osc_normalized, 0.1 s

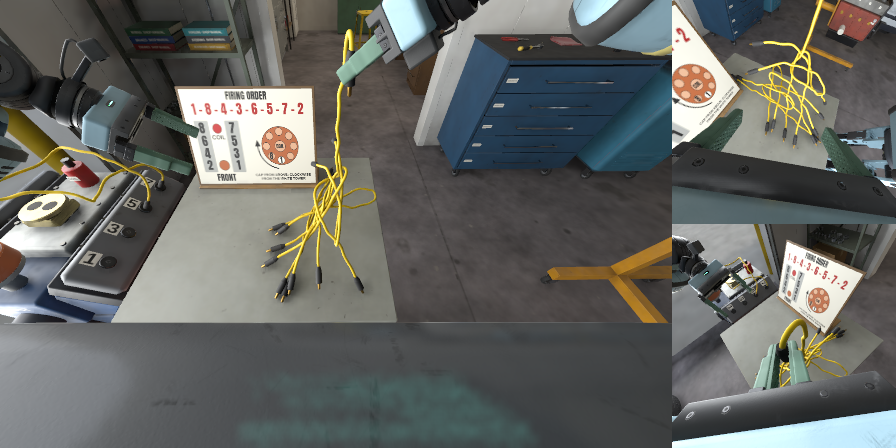R 489 -21 1296, 37 66 -65, 87 -50 -2, 14. L 488 277 1172, 20 -74 -64, -96 -26 0, 110. Base. Head 0 52. Camera 117 0 1413, 62 0 -79, 0 -100 0

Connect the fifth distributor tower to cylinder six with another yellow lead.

[0.001, 0.003, 0.119, 0.000, 0.000, 0.000, 1.00, 0.003, -0.002, -0.080, 0.000, 0.000, 0.000, -1.00, 0.000, 0.000, 0.000, 0.000, 0.000]
